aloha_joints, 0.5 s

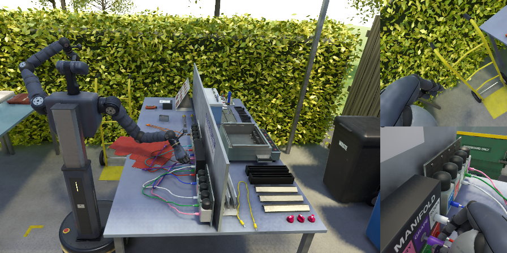R joints 17 26 117 102 144 67 -124, -127 -745 125, 5 -56 -82, -100 -10 0, 0, tips 18 37 124, 16 58 125, 6 45 62, -10 43 56, -22 42 51. L joints 129 33 -82 85 91 -99 52, 530 144 589, 0 0 -100, -100 0 0, 96, tips 15 12 123, 21 -106 124, 4 -106 125, -13 -107 122, -28 -104 102. Torso joints 760. Base. Camera -1492 -630 1081, 89 -7 -45, -6 -100 4
[2.247, 0.575, -1.432, 1.485, 1.584, -1.728, 0.913, 1.00, 0.015, 0.012, 0.123, 0.021, -0.106, 0.124, 0.004, -0.106, 0.125, -0.013, -0.107, 0.122, -0.028, -0.104, 0.102, 0.289, 0.457, 2.036, 1.780, 2.521, 1.163, -2.162, 0.00, 0.018, 0.037, 0.124, 0.016, 0.058, 0.125, 0.006, 0.045, 0.062, -0.010, 0.043, 0.056, -0.022, 0.042, 0.051, 0.760, 0.000, 0.000, 0.000]

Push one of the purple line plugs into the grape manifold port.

[2.248, 0.568, -1.433, 1.482, 1.584, -1.729, 0.916, 1.00, 0.015, 0.012, 0.123, 0.021, -0.106, 0.124, 0.004, -0.106, 0.125, -0.013, -0.107, 0.122, -0.028, -0.104, 0.102, 0.282, 0.479, 2.032, 1.737, 2.509, 1.152, -2.146, 0.00, 0.020, 0.068, 0.108, 0.023, 0.025, 0.107, 0.006, 0.045, 0.062, -0.010, 0.043, 0.056, -0.022, 0.042, 0.051, 0.760, 0.000, 0.000, 0.000]
